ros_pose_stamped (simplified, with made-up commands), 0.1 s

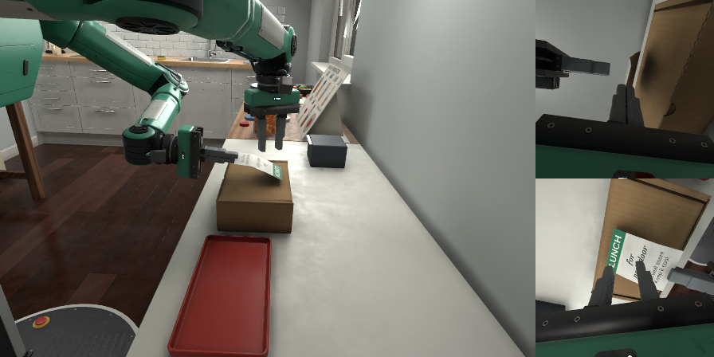R 639 28 155, 1 0 -100, -95 -31 -1, 30. L 555 37 123, 99 -11 -10, -10 2 -100, 0. Base. Camera 546 -657 383, 12 90 -41, 99 -11 4
right_pose: {position: {x: 0.6391, y: 0.0278, z: 0.1555}, orientation: {x: -0.810, y: 0.587, z: -0.003, w: 0.001}}
right_gripper: {position: 0.0304}
left_pose: {position: {x: 0.5548, y: 0.0373, z: 0.1226}, orientation: {x: -0.491, y: 0.554, z: -0.500, w: 0.449}}
left_gripper: {position: 0.0000}
base: {forward: 0.0000, left: 0.0000, turn_left: 0.000}

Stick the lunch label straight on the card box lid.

right_pose: {position: {x: 0.6385, y: 0.0272, z: 0.1455}, orientation: {x: -0.810, y: 0.587, z: -0.003, w: 0.001}}
left_pose: {position: {x: 0.5550, y: 0.0373, z: 0.1181}, orientation: {x: -0.491, y: 0.555, z: -0.500, w: 0.448}}
left_gripper: {position: 0.0002}
base: {forward: 0.0000, left: -0.0001, turn_left: 0.000}
